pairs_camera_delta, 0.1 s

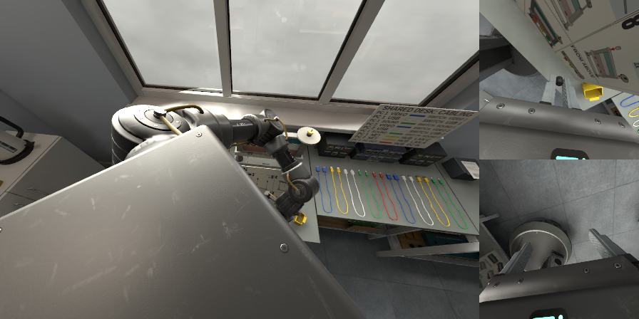R 239 855 582, 0 55 83, -17 82 -55, 110. L 173 265 724, 1 55 83, 86 -43 28, 14. Base. Head 55 57. Camera 1611, 0 -55 -83

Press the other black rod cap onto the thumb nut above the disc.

R: position x=+0 y=+0 z=+0 | L: position x=+26 y=-41 z=-27 rotation rx=+0.0 ry=-3.5 rz=-4.3 grip=-14 | base forward=+0 left=+0 turn_left=+0.0
